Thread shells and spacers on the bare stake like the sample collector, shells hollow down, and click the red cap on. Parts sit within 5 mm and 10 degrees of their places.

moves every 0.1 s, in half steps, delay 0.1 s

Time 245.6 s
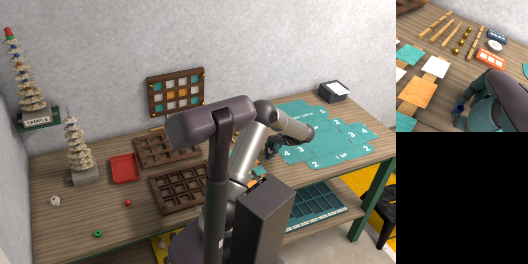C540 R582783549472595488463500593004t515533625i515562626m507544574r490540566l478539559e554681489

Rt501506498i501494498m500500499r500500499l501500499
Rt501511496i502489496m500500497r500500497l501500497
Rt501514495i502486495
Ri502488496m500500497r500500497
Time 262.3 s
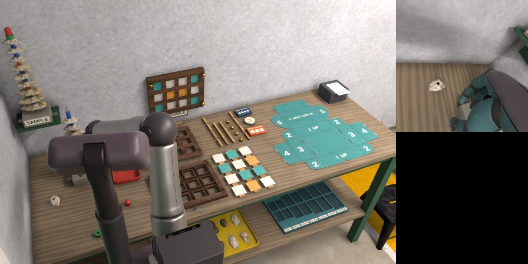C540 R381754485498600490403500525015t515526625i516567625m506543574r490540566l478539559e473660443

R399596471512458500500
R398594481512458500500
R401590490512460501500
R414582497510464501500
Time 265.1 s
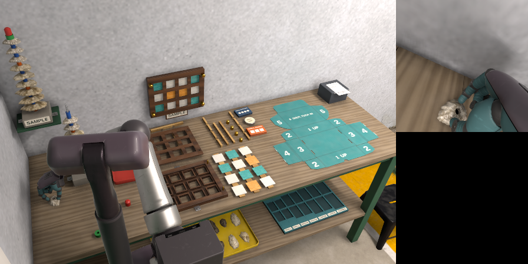C540 R355784483500600500401500488015t515525624i516568625m506543575r490540566l478539560e451684464

R502498498
Ri499500500
Rt500501500
hold
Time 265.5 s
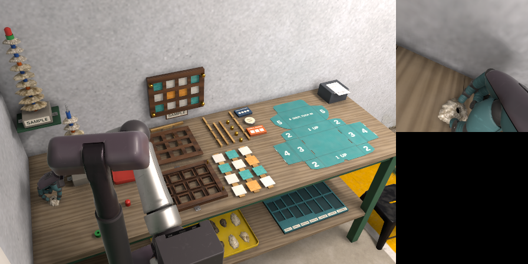C540 R355784483500600500401500488016t515524624i515568625m506543575r490540566l478539560e451684464

R502498500t501502500
hold
Rt501502500
hold
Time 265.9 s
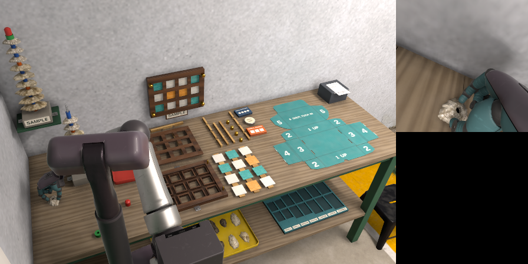C540 R355784483500600500401500488016t515525625i515568625m506543575r490540566l478539560e451684464

Rt500502500i500499501
R504500500500506500500
R504500500500512500500
R504500499500520500500
R504500499502526500500i500499499
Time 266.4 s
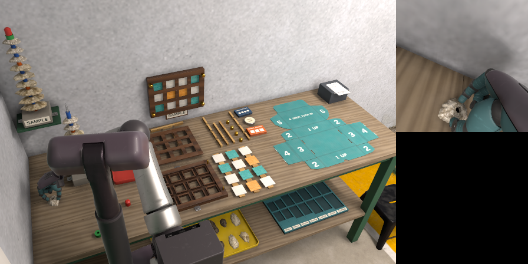C540 R355784483500600500400500491015t515526625i515569626m506543575r490540566l478539560e451683463

R502500496500532500500
R502500498500536500500t501502499i500498499
R502502498500540500500
R504500499500542500500
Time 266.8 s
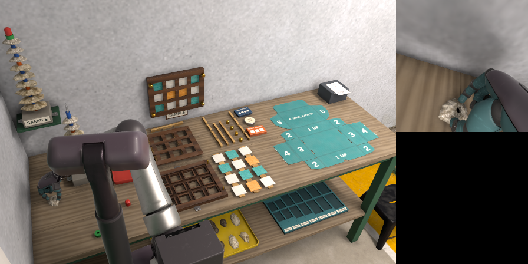C540 R355784483500600500400500508015t515526624i515568625m506544575r490540566l478539560e448679457

R504500499500546500500
R504500499500546500500t501502500
R504500499502546498500
R502500500502546498500
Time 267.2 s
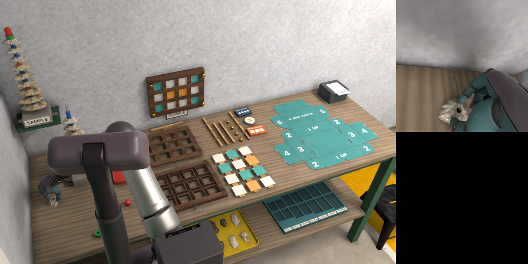C540 R355784483500600499405500531016t515525624i515568625m506544575r490540566l478539560e441674447

R504500500502544500500
R502500500500544500500
R504500499500540500500
R502498498500536500500t502502500
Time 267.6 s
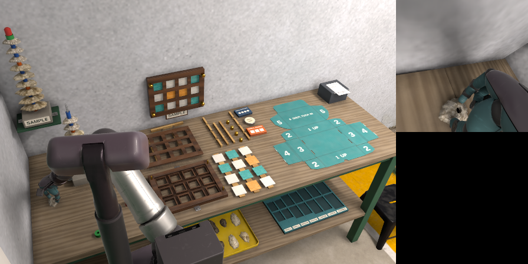C540 R355784483500600500415500552016t514525624i515568625m506544575r490540566l478539560e433672434

R502500498500532500500
R502498498502528500500
hold
hold
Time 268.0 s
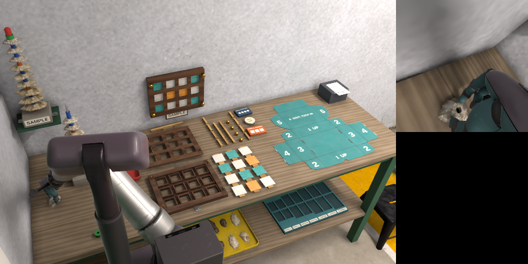C540 R355784483500600500425500566016t515525625i515568625m506544575r490540566l478539560e427672424

R502500498500504500500t501503499
hold
hold
hold
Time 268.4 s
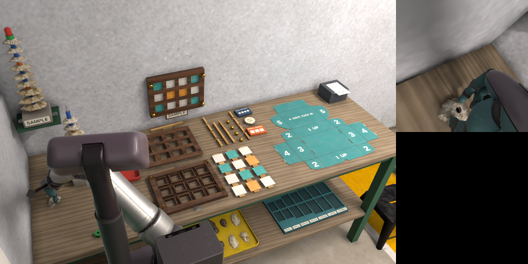C540 R355784483500600500427500568015t516526624i515568625m506544575r490540566l478539560e426673423

R502488500t500499500i500500499
R502474500
R502456500i500501500
R502446498t500499500
R502456498i500502501
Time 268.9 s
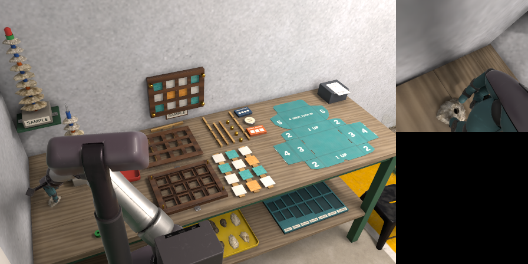C540 R355781483500600500427500568016t516525624i515569625m506544575r490540566l478539560e428671421

Rt499499500
hold
hold
hold
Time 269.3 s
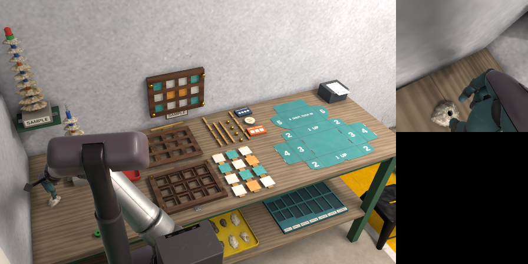C540 R355777483500600500427500568018t515524624i515570626m506544575r490540566l478539560e429669420

hold
Rt500496501i499505501
Rt500485502i499517501
Rt500474501i499528500
Rt500470498i500528497
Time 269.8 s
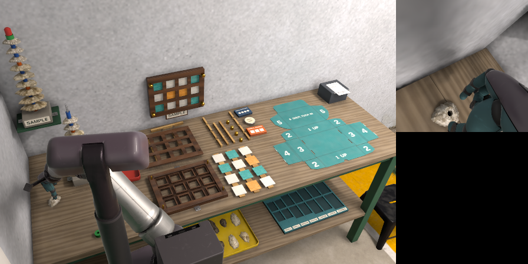C540 R355777483500600500427500568040t515511626i514587627m506544575r490540566l478539560e429669420

Rt500477497i501519497
hold
hold
hold
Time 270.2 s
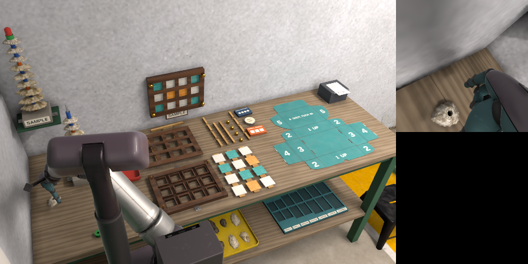C540 R355777483500600500427500568072t515488623i515605624m506544575r490540566l478539560e429669420

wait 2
R505504495500496502500t500507502i500488502
R507510491498488502500t500512501i500482498
R507514491493476505500t500512501i500484496
R507514495489464507500t500511498i500487486
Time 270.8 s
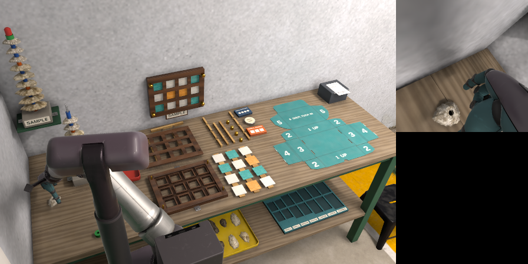C540 R355778482500600499425500566055t515497625i515590624m506544575r490540566l478539560e431669424

R504510499487456508500t500509494i500490485
R502508502487452508500t501511487i500496492
R500504502487450510500t501511487i500501500
R500504504485450510500t500505499i501497498m500500499r500500499l501500499
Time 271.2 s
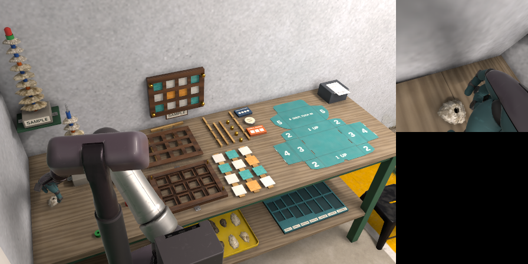C540 R356780482498600493412501547036t516511616i515580610m506544575r490540566l478539560e442671444

R500504504483450508500t499499501i500498497
R499506506483452506500t500501496i500499498
R499510506485460506500t500503496i500500502
R499514506489470505500t500501495i500500499m500500501
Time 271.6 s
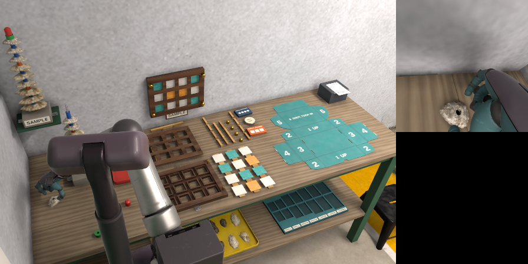C540 R355781482497599484403501523032t516514612i516578609m506544574r490540566l479539559e450680459

R501512506494482503500t499500501i500498499m500500501
Rt500503501i501495498m500500498r500500498l500500499
R502502500t500499500i500501500m500500499r500500501l500500501
Rt501500496m500500501r500500501l500500501
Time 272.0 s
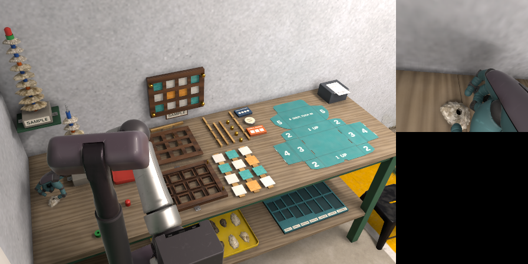C540 R355783483498598480401500513028t515516611i516575608m506544573r490540565l479539559e452684464

Ri500503500m500500501l500500501
Rm500500501
hold
hold
R500498498
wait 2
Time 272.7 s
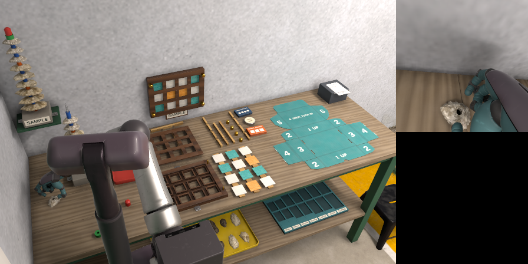C540 R355783483498598479401500512031t516515607i516578608m506543574r490540566l479539560e451684464

hold
hold
R502522498499498494500
R502544498499498490500
R502550498499498490500
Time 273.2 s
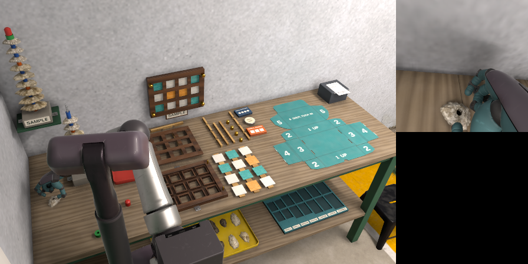C540 R355785483499598479401501512031t516515607i516578608m506543574r490540566l479539560e450685464

R502540498t500501500
R502522500t500503499i500498499m500500499r500500499l500500499
R502512498i500497500m500501500r499500500l500501500
Rt500503499i500497499m500501500
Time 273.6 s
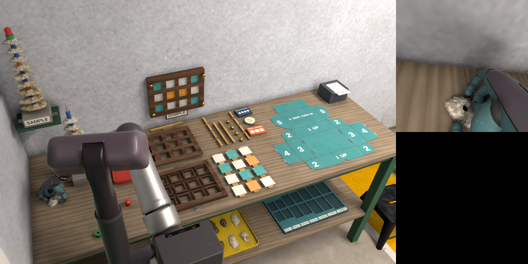C540 R355790483502598479401505511028t516517607i516577607m506543573r490540566l479539559e447688465

R504508499t500506499i500494499m500500498r500500497l500500498
R504508499t500510498i501491497m500500497l501500497
R504508499t500511498i501491498m500500497
Rt501512497i502490497m500500497r500500497l501501498
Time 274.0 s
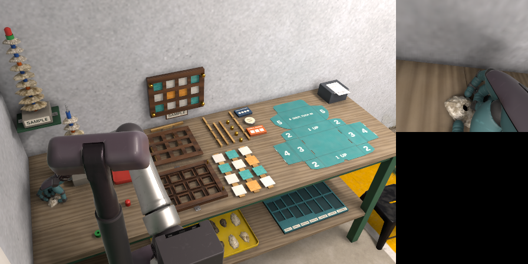C540 R355791483502598479401505512026t516519606i517574606m506544571r490540563l479539557e447688465

R504508499m500500497l501500498
Rm500500497r500500497l500500498
Rm500500497r500500497l500500498
hold
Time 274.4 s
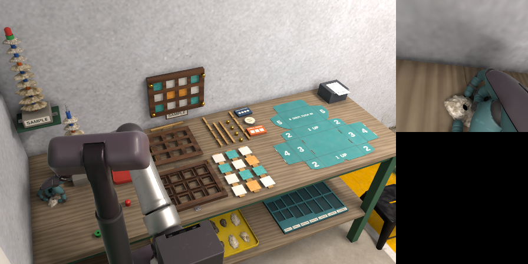C540 R355791483502598479401505512026t517519607i517575606m506544567r490540560l479540555e447688465

Ri501490498m500500497r500501497l500501498
hold
hold
R504486497500502504500m500501499r500501499l500501498
R506462497501504508500
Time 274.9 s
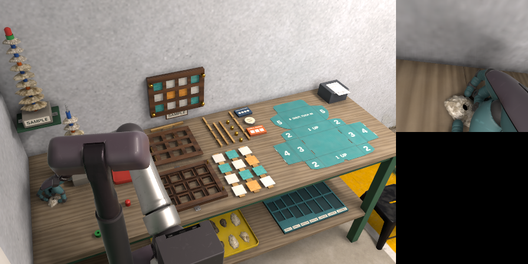C540 R355791483502598479401504512026t517519607i517575606m506544563r490541557l478541552e447688465

R510426497501514510500
R512392498501526508500i501488496r499501499
R516372498500536504500
R518364498500540500500
